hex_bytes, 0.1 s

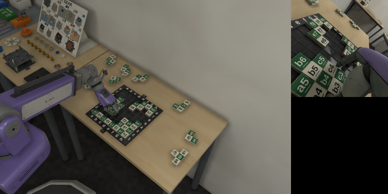R -156 1083 887, 1 100 -1, 76 -1 -65, 64, tips 15 7 123, 24 86 123, 6 86 124, -8 28 65, -17 31 57. Base. Camera 1907, 2 74 67, 100 -2 0

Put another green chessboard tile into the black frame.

7FB7F77CD8008008004008008008008008008008007FD7F380080080080180A815800800800
